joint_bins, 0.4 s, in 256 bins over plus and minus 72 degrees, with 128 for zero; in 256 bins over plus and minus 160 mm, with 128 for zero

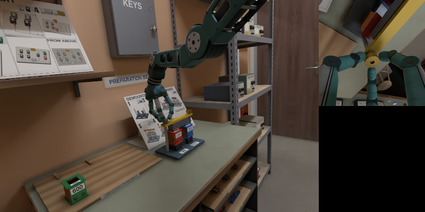R joints 21 49 44 11 -70 154, 593 -198 999, -26 -2 -97, -96 -5 26, 29, tips 0 -23 152, 20 12 152, -20 12 153. Torso joints 829. Base. Camera 126 383 1203, 63 -75 -20, -78 -62 -11

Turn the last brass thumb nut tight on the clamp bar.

128 130 125 149 99 40 73 128 123 129 131 130 128 123 131 127 128 128 128 128
